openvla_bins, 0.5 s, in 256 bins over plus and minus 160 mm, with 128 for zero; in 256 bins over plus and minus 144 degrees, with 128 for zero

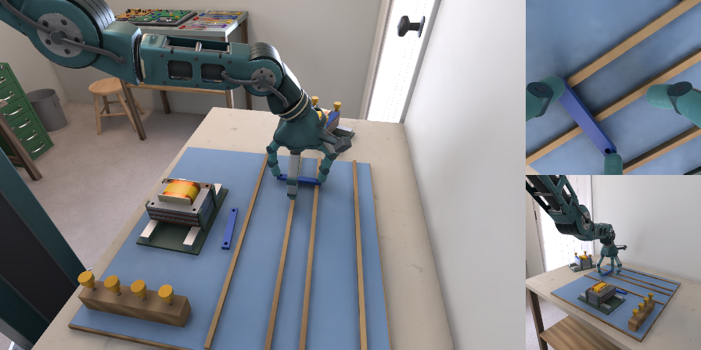R 69 12 626, 2 82 58, -96 17 -21, 84, tips 0 -55 152, 35 20 151, -48 28 152. Base. Camera 455, -3 -77 -64

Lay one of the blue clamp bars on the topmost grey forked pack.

128 128 128 128 128 128 104 128 134 127 124 126 127 133 125 126 128 128 128
